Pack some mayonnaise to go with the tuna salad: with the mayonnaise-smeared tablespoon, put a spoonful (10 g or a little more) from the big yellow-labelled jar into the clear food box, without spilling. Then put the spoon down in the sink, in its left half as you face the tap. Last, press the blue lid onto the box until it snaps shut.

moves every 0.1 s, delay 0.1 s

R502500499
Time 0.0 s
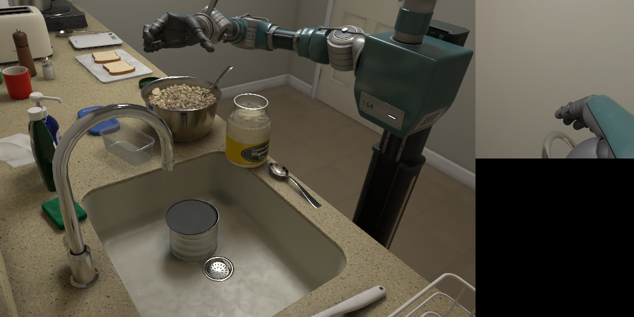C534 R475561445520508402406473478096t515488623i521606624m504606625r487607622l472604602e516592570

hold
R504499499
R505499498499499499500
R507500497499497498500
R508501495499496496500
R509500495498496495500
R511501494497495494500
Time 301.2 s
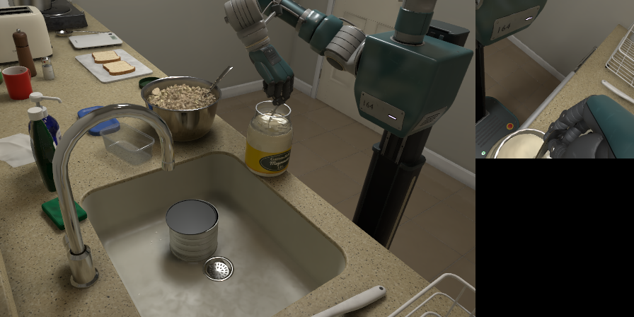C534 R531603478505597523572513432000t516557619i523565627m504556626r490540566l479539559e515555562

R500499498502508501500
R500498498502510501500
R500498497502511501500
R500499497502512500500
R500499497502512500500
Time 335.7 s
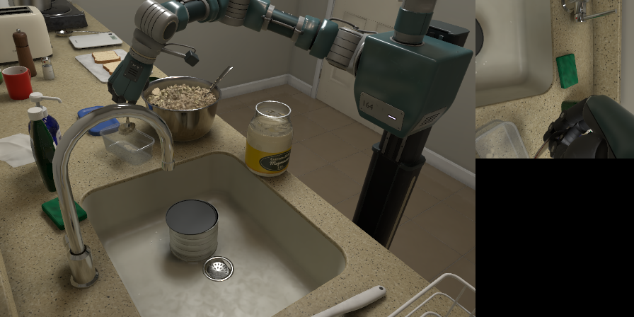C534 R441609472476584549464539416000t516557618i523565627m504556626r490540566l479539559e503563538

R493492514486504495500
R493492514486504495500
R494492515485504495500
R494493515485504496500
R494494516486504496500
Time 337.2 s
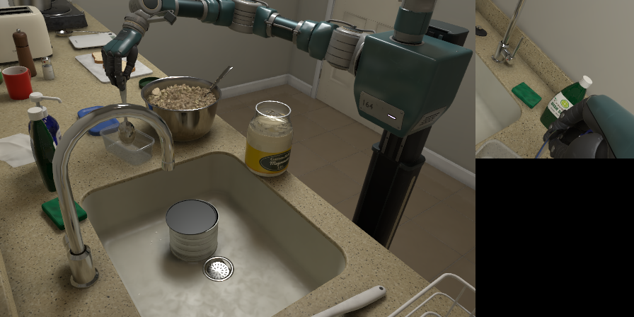C534 R432608496500597477447480417000t516557618i523565627m504556626r490540566l479539559e514578568

R501499503
hold
hold
R502499500500500499500
hold
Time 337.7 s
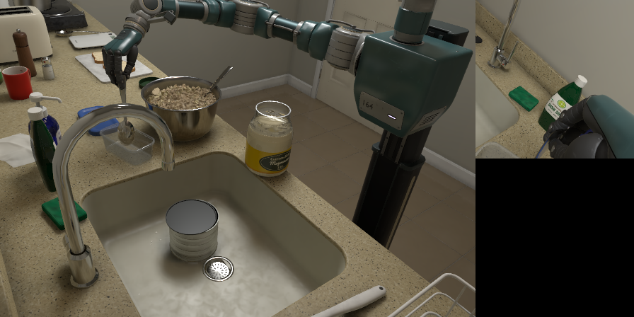C534 R432607497501596474447478418000t516557618i523565627m504556626r490540566l479539559e514578568

hold
hold
hold
hold
hold
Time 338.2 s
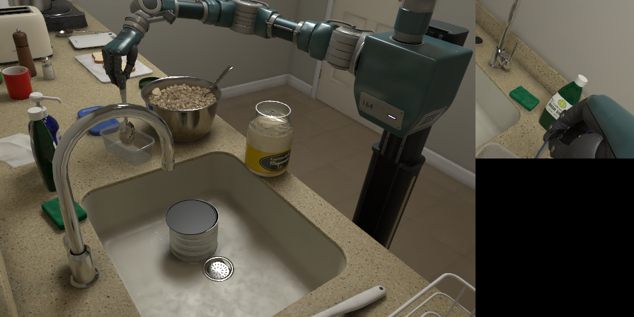C534 R432608497501596474447478418000t516557618i523565627m504556626r490540566l479539559e514578568

hold
hold
hold
hold
hold
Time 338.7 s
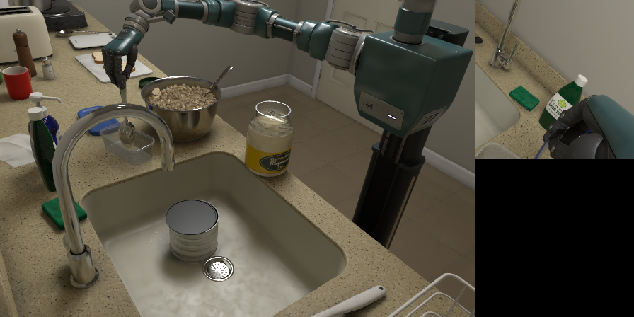C534 R432608497501596474447478418000t516557618i523565627m504556626r490540566l479539559e514578568

hold
hold
hold
hold
hold
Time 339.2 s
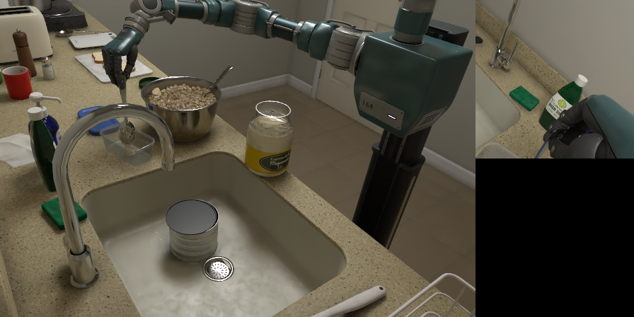C534 R432607497501596474447478418000t516557618i523565627m504556626r490540566l479539559e514578568

hold
hold
hold
hold
hold
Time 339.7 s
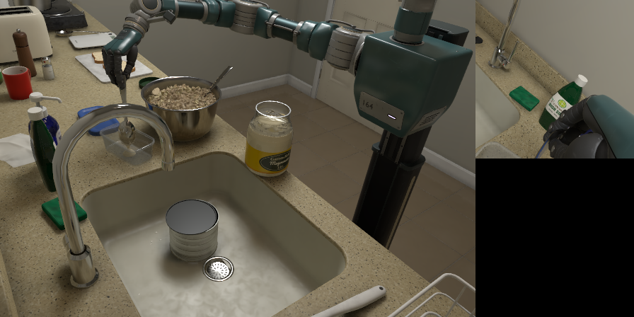C534 R432607497501596474447478418000t516557618i523565627m504556626r490540566l479539559e514578568

hold
hold
hold
hold
hold
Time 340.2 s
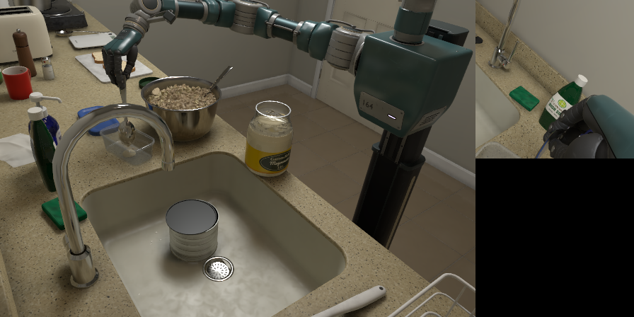C534 R432608497501596474447478418000t516557618i523565627m504556626r490540566l479539559e514578568

hold
hold
hold
hold
hold
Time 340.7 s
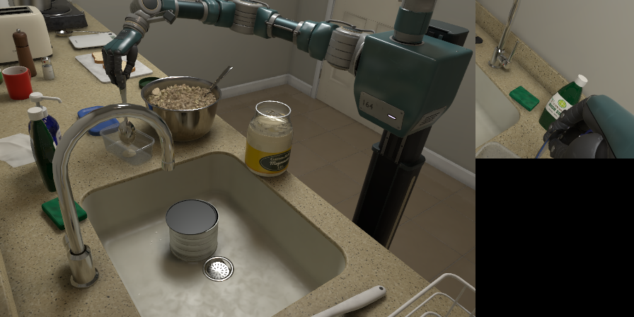C534 R432608497501596474447478418000t516557618i523565627m504556626r490540566l479539559e514578568

hold
hold
hold
hold
hold
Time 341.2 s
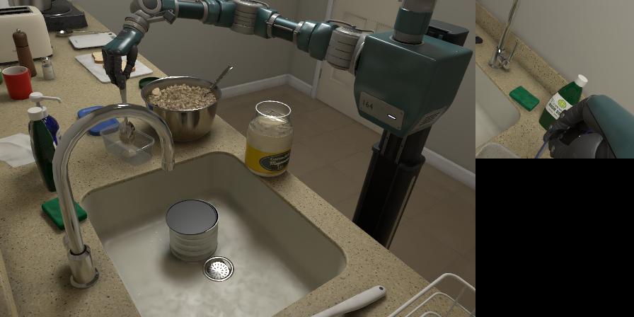C534 R432607497501596474447478418000t516557618i523565627m504556626r490540566l479539559e514578568

hold
hold
hold
hold
hold
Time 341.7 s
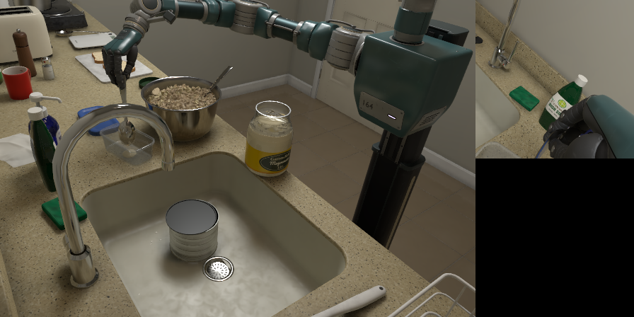C534 R432607497501596474447478418000t516557618i523565627m504556626r490540566l479539559e514578568

hold
hold
hold
hold
hold
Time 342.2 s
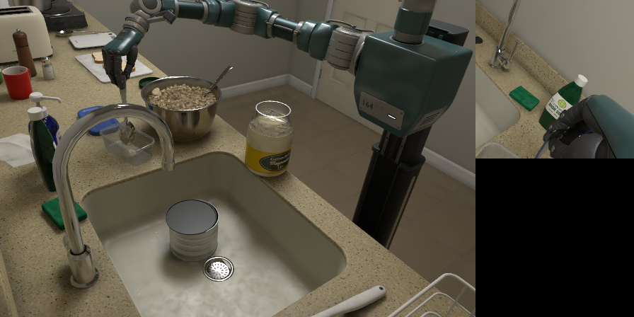C534 R432608497501596474447478418000t516557618i523565627m504556626r490540566l479539559e514578568

hold
hold
hold
hold
hold
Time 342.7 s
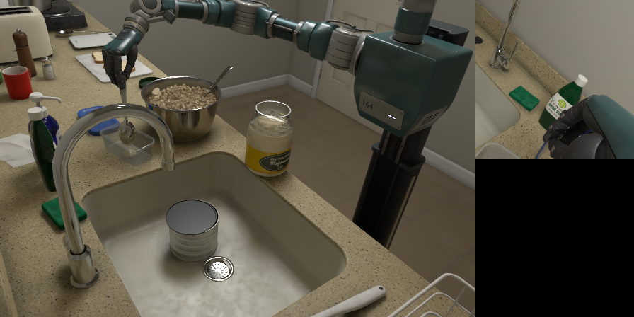C534 R432608497501596474447478418000t516557618i523565627m504556626r490540566l479539559e514578568

hold
hold
hold
hold
hold
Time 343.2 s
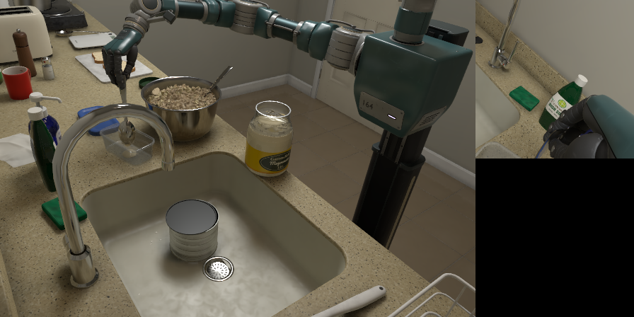C534 R432607497501596474447478418000t516557618i523565627m504556626r490540566l479539559e514578568

hold
hold
hold
hold
hold
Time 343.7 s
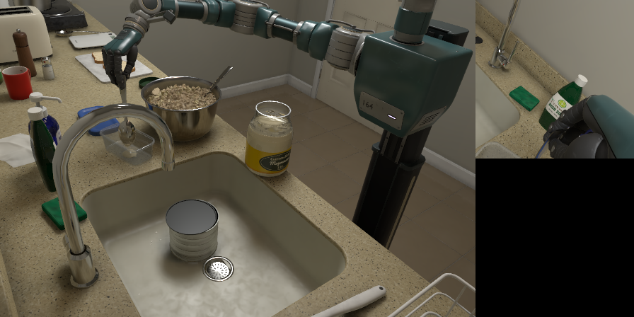C534 R432608497501596474447478418000t516557618i523565627m504556626r490540566l479539559e514578568

hold
hold
hold
hold
hold
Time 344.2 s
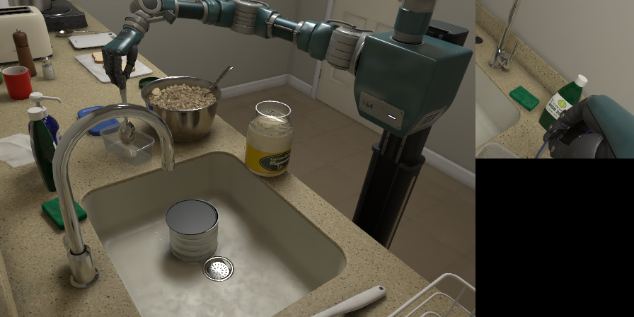C534 R432608497501596474447478418000t516557618i523565627m504556626r490540566l479539559e514578568

hold
hold
hold
hold
hold
